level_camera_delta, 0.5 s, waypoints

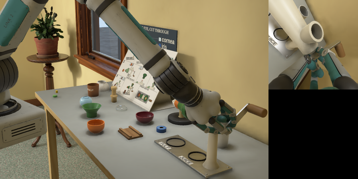R 255 364 894, 65 64 40, 56 -6 -82, 37, tips 0 28 100, 18 0 151, 8 25 150, -11 23 149, -19 -2 151. Base. Camera 532, 0 28 96, 100 0 0

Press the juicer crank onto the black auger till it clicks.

R514502480502498501479t500500500i490497495m501478493r500480493l510499496 B500501502
